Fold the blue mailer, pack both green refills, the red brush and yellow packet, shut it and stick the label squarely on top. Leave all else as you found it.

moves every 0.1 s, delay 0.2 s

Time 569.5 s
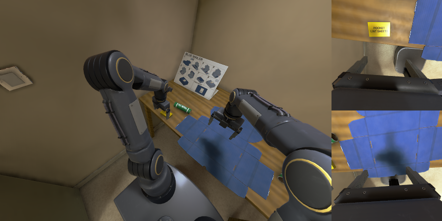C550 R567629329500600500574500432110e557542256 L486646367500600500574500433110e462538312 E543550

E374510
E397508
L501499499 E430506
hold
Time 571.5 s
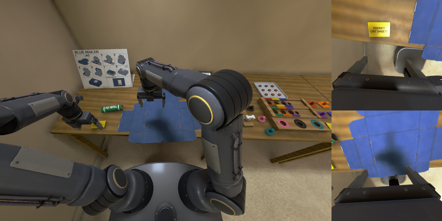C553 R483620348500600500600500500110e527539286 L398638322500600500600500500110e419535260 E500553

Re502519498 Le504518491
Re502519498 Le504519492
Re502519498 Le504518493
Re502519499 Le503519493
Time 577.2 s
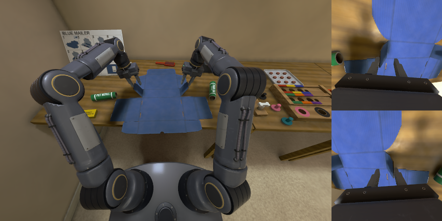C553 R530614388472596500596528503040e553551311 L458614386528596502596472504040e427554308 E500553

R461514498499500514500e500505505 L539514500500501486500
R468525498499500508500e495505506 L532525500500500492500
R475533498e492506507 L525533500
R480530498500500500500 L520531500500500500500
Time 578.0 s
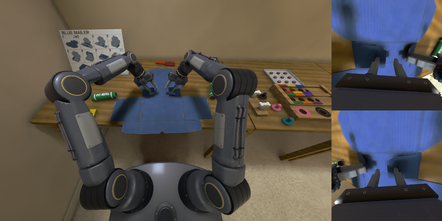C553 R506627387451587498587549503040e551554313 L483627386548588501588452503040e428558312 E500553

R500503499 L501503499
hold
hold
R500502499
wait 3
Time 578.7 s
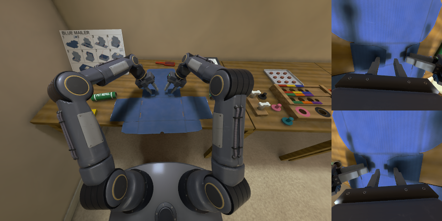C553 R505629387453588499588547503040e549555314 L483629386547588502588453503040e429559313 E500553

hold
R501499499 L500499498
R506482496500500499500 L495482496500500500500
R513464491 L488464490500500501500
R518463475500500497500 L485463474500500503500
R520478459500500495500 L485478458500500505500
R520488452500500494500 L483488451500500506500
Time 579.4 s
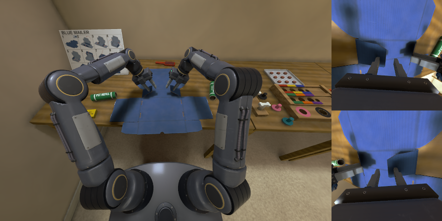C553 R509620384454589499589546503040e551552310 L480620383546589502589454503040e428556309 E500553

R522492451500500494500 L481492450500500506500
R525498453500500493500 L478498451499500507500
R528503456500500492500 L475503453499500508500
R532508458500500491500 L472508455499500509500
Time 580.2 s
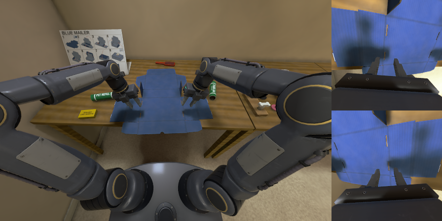C553 R532619345474597500597526504040e565534277 L459619343525597501597475504040e421537274 E500553

R532516462500500491500 L471516460500500509500
R523521472500500493500 L479522471499500506500
R514526483499500496500 L488527482499500504500
R506524493499500498500 L495524492
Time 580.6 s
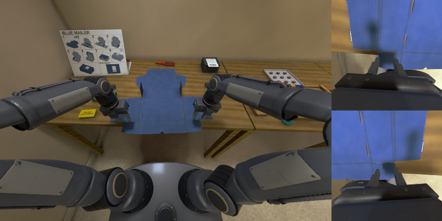C553 R546626329487599500599513504040e574533264 L447626326513599501599487503040e422534257 E500553

R501517497 L499517497
R499508499 L500508499
R500502499
hold
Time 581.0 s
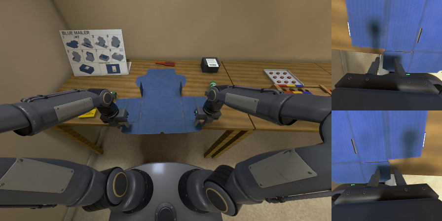C553 R548635326490599500599511504040e574533264 L445635322511599500599489503040e422535258 E500553

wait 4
L501498499
hold
hold
hold
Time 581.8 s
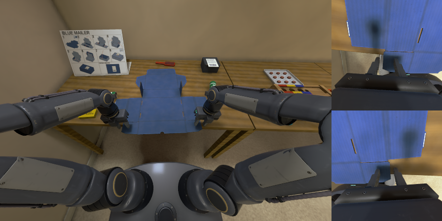C553 R548635326490599500599510504040e574533265 L445635322511599500599489504040e422535258 E500553

R494502499 L507500499
R489502498 L513500499
R489501498 L510500499
R491500498 L505499499
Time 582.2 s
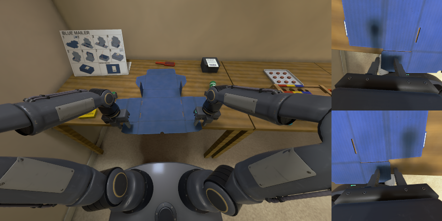C553 R547635326491600500599509504041e574533265 L447635322511599500599489504040e421535258 E500553

R493497499 L504495499
R493491499 L505489500
R491482499 L508482500
R488476499 L511477499
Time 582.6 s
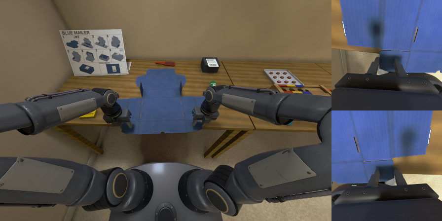C553 R546634326491600499600509504041e573533265 L448634322509600500600491504042e422535259 E500553

R482471499500500505500 L518472499500500495500
R476470499500500509500 L524471500500500491500
R469473498500500515500 L530474500501501486500
R463477498499500520500 L535478500501501481500
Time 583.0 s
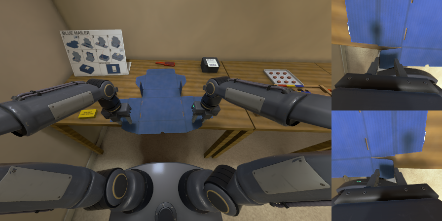C553 R542623326489599500599511503042e576533261 L452622323511599500599489504042e422534254 E500553

R461484499499500521500 L537485501501500479500
R462487499500500520500 L537488502501500480500
R463495498500500517500 L537496501501500483500
R464505498500500513500 L536505500501500487500
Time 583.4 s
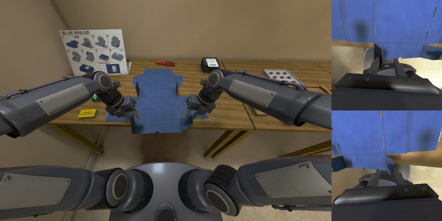C553 R528614325464593499593536503040e578533258 L466614323536593501593464504040e422534251 E500553

R468515498500500508500 L532516500500500492500
R473523498 L527523500
R481526499500500500500e481498518 L519526500500500500500
R487527499500500498500 L513527500500500502500
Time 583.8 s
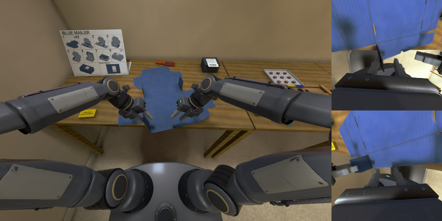C553 R513618325450587498587550503040e575533262 L481618323550587502587450503040e422534256 E500553

R493521498 L507522500501500502500
R497515499501500498500 L504515499501500502500
R500508499 L502507498
L501502499
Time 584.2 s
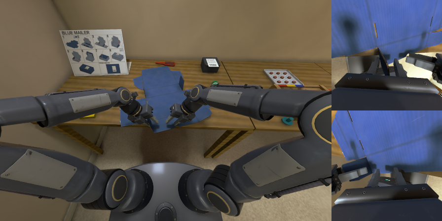C553 R508629325452588498588548503040e568532269 L486628323548588502588452503040e423535266 E500553

hold
R500499499
hold
hold
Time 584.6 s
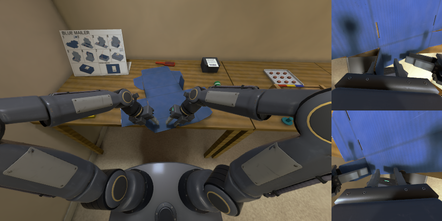C553 R508630324453588499588547503040e567532270 L486630323547588502588453503040e423535267 E500553

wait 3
R501496500 L499496499
R506480500500500499500 L494478499500500501500
R512462499500500497500 L488459499499499502500
R520457496500500490500 L486456499498494503500
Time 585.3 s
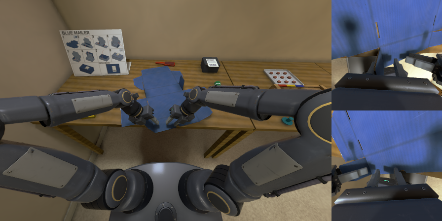C553 R508629324453588499588547503040e567532270 L486629323547588502588453503040e423535266 E500553

R526461495502500482500 L487464500497488504500
R528473493510502480500 L491478502495480504500
R527486490519503482500 L495490502493473503500
R524496488524504485500 L497495502492470501500
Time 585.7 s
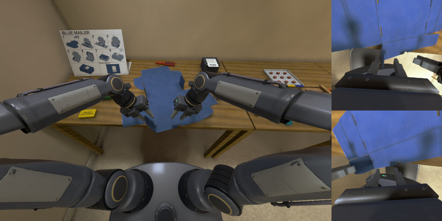C553 R516613324466594500594534504040e574532260 L480612324543590504589457513040e422534255 E500553

R520501488526504488500 L497497502493470501500
R519503488527503490500 L497499503493469501500
R517503490525503491500 L498499502493469501500
R511510499516502494500 L497500502493469500500
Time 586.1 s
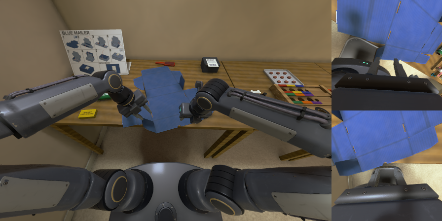C553 R526610319489594533599510505040e589538248 L478609325537592511576463553040e422534251 E500553

R503517509 L497500502493469500500
R498521514 L496501502493469500500
R497522514 L497501502493469500500
R496522514 L497501502493470501500
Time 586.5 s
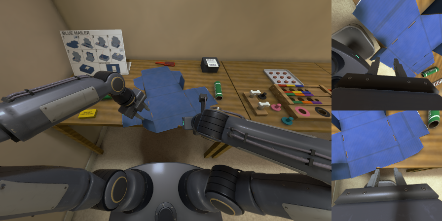C553 R531614319498584555600500504040e593540244 L477609326530594517544471585040e422534251 E500553

R496519513 L497500501493472501500
R497511507 L498500500496482500500
R499504502
hold
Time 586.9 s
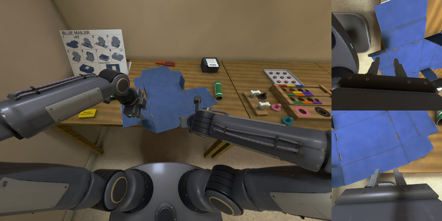C553 R529624325498584554600500504040e584535251 L476610327521596518502481598040e422534253 E500553

hold
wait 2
R500499499
R500499498
hold
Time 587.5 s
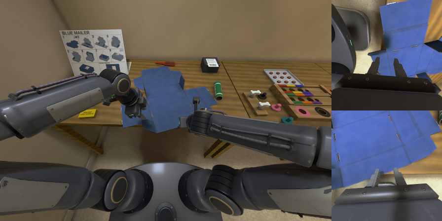C553 R529625326498584554600500504040e583535252 L475610327520596518496482598040e422534253 E500553

hold
hold
R503486501499499501500 L508503504499516504500
R508475504497498502500 L515507509499532507500
R516482509493496504500 L518512511499538509500e503504546
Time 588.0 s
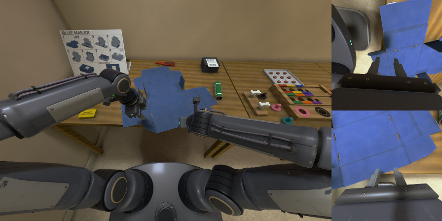C553 R529625325498584554600500504040e583535252 L475610327520596518497482598040e422534253 E500553

R522493513489494506500 L518515512500540509500
R525500516488493508500 L517515512500540509500
R526501516488492508500 L518515511499540509500
R526501515488492507500 L517516512499539509500
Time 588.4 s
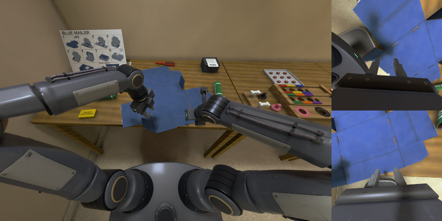C553 R535618329490589545599507509040e588537247 L482615332515599507549486586040e424536271 E500553

R526501515488492507500 L516519512500538508500
R526500515488492508500 L512527508500529506500
R526500514489492508500 L507532504500517504500
R526500514489492508500 L502529502500507502500
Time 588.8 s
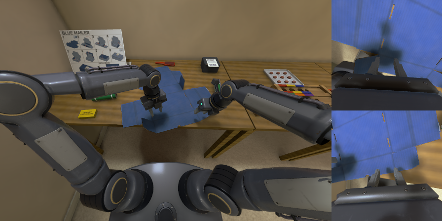C553 R547618336475593526596521517040e583535251 L490622337504600500590497544040e429541290 E500553

R526500514488492508500e472499550 L500521500
R526500515488492508500 L500512499
R523501514489492508500
R517509511490493507500 L499503499500500500500
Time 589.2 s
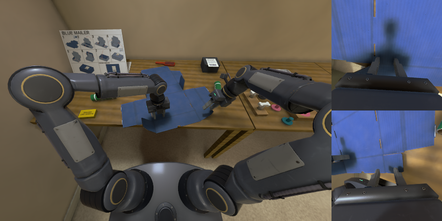C553 R559619343461592505590537523040e571533269 L492634338500600500596500529040e433544298 E500553

R508518507492495505500
R496523501495497503500
R488521496
R484505494
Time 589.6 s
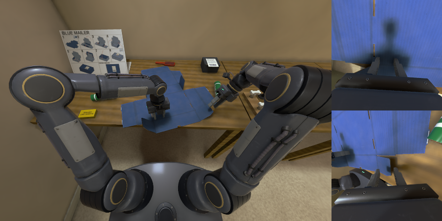C553 R566623348452587487583549525040e567539289 L492635338500600500596500529040e433544298 E500553

R482488494
R480477493
R476475492
R474478492
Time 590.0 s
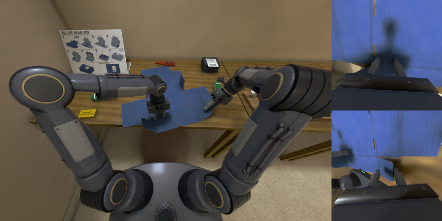C553 R560626346452586486583550525040e566538289 L492635338500600500596500529040e433544298 E500553

R473483492500500500500
R472489491
R471495491e495495489
R472501491e494496493
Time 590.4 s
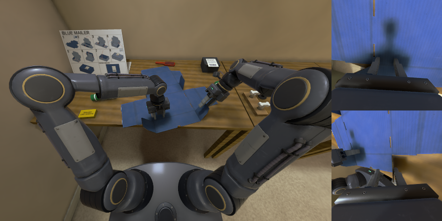C553 R550617343452587486583550525040e566535281 L492635339500600500596500529040e433544298 E500553

R473506491e495498495
R475511491
R476515492
R480520494
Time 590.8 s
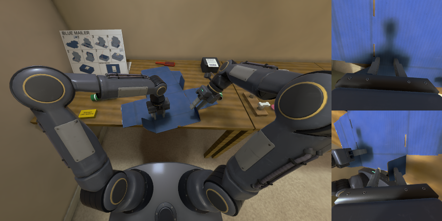C553 R538617340452587486583550525040e564533277 L492635339500600500596500529040e433544298 E500553

R484522495
R490521496501500498500
R495516498501500497500
R498509498
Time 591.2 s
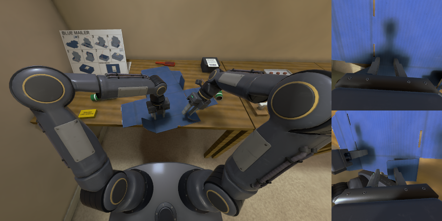C553 R529625337452587486583550525040e561533279 L492635338500600500596500529040e433544298 E500553

R499503499500500499500
hold
hold
hold
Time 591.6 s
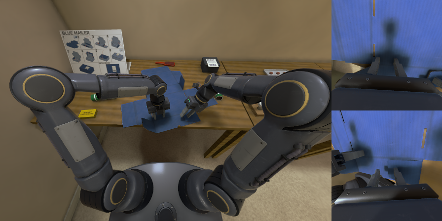C553 R527629337455588486584547526040e560534280 L492635339500600500596500529040e433544298 E500553

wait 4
R501499499
R506482501501500500500
R512464502501500497500
R520456502503500490500
R526460502507501484500
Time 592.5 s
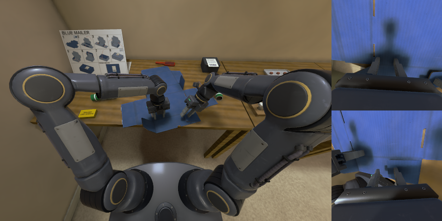C553 R529626337455589487585546526040e561533278 L492634338500600500596500529040e433544298 E500553

R528473500515502484500
R529485497522503487500
R526496495526504492500
R523502494528504496500
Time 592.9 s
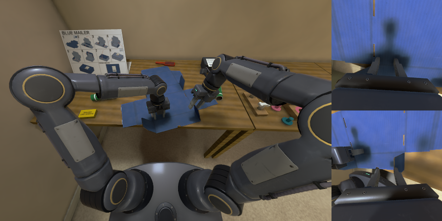C553 R539610338473596499592526529040e569531265 L492635338500600500596500529040e433544298 E500553

R522503493529503497500
R519503495527503497500
R509509502517502498500e518514482
R499516509
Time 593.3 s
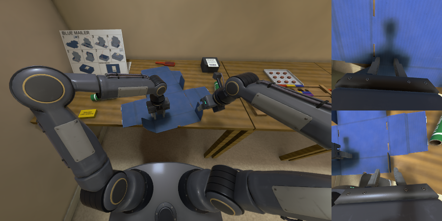C553 R549610335482590539595506530040e593541244 L492635339500600500596500529040e433544298 E500553

R494521512
R493521512
R493522512
R493520511
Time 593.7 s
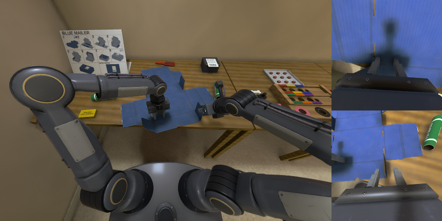C553 R550617338484584552596500529040e594541243 L492635339500600500596500529040e433544298 E500553

R495512507
hold
hold
hold
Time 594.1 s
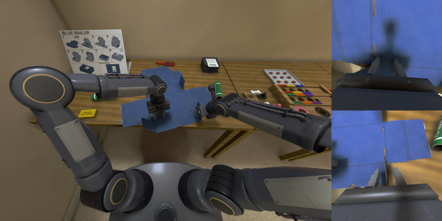C553 R548625343484584552596500529040e584536251 L492635339500600500596500529040e433544298 E500553

R500499499500500500460
R500499498
hold
L499499499
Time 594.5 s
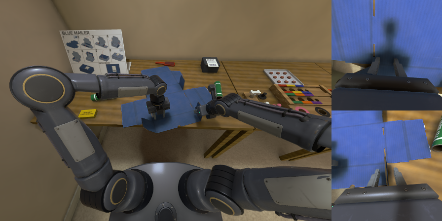C553 R548625343484584552596500529039e584536251 L492635339500600500596500529040e433544298 E500553

L499484499
L499465499
L498456499501501499500e492492484
R499499498 L493459498501502497500
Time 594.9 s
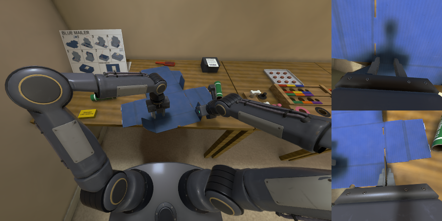C553 R548625343484584552596500529003e585536250 L492630338500600500596500529040e432544297 E500553

R494499493500503500500 L480469495501503493500
R489499486500506500500 L469482493501506489500
R487499483501507500500 L463490492501508487500
R488499484501506500500 L461494491502508486500
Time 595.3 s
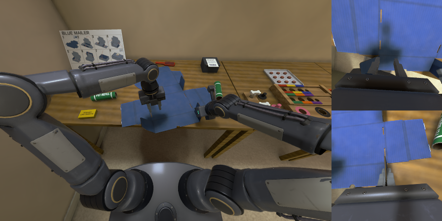C553 R546625341486584552597500525002e585536250 L486615337508600501597492525040e427540287 E500553

R487499485500507500500 L461496491502508486500
R485500486500508500500 L460497491502509486500
R484500488500508500500 L461497491502509486500
R483500489500508501500 L462497491502508486500
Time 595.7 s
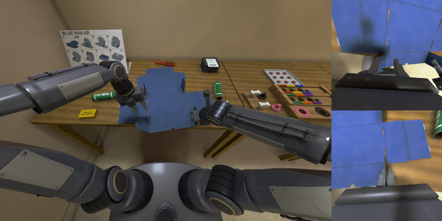C553 R541624334492584554599500514002e587537249 L469612334529596502595471513040e419537267 E500553

R483500490500509501500 L471505492502508488500
R484500491500508500500 L483515493502507490500
R490499494500505500500 L499522495
L509523498500501499500
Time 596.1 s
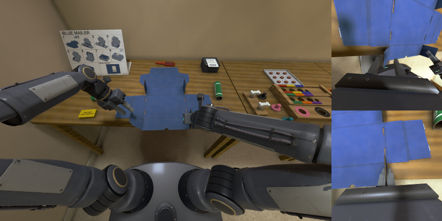C553 R534625330500584555600500501002e584535252 L455613331547588500588453501040e420535257 E500553

L509514499
hold
hold
hold
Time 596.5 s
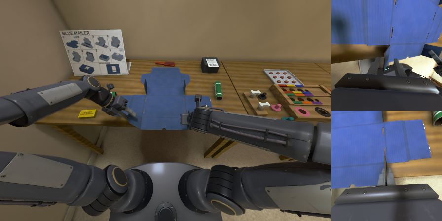C553 R532624329501584555600500498002e582534253 L457621330550587499587450499040e418536260 E500553

L510494499
L519488499
L525486499
L526488499
L528492499
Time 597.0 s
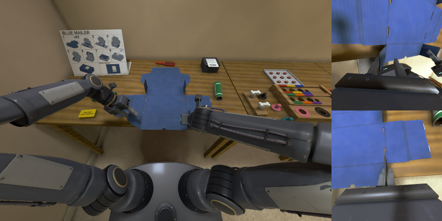C553 R532624329501584555600500498002e582534253 L461619330550587499587450499040e419536260 E500553

L529497499
L528502499
L527507499
L525512499
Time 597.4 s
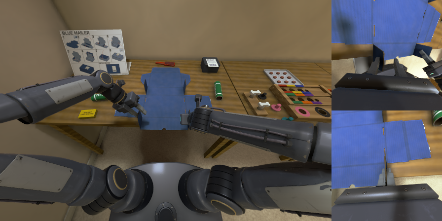C553 R532625329501584555600500498002e582534253 L473615330550587499587450499040e419536261 E500553

L523516499
L519520499
L516522499
L510520499500500501500
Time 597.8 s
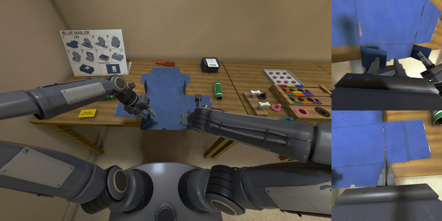C553 R532625329501584555600500498002e582534253 L484620330549587499587450499040e418537269 E500553

L506517499500500503500
L502509499
hold
L500502499500500500500
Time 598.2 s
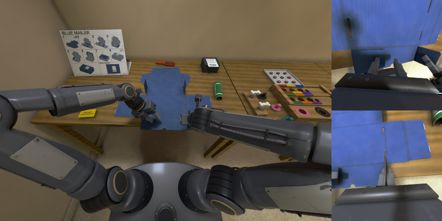C553 R532625329501584555600500498002e582534253 L489629330548588499588452499040e418539277 E500553

hold
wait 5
L499499499
L494480499500500500500
L488461499500499501500
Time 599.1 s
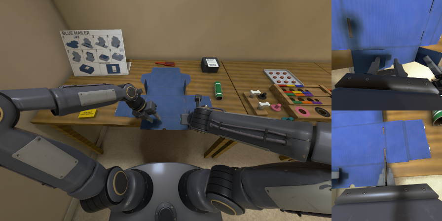C553 R532625329501584554600499498002e581534253 L489629330547588500588453499040e418539277 E500553

L486455500499494503500
L487463501497488505500
L491477502494480504500
R500500499 L495489502493473502500
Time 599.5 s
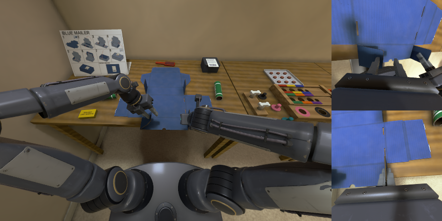C553 R532624329501584555600500498002e582534253 L484616330545589501589455503040e419536267 E500553

L496496502493470502500
L497498502493470501500
L497499503493469501500
L497499502493469501500
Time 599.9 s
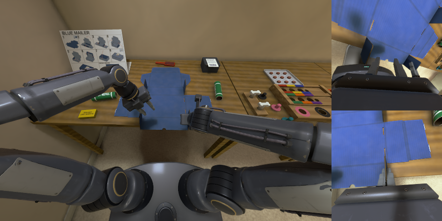C553 R532625329501584555600500498002e582534253 L481610331539592507584462539040e421535261 E500553

L497499502493469501500
L498500502493470501500
L498500502493470501500
L497500501493469501500
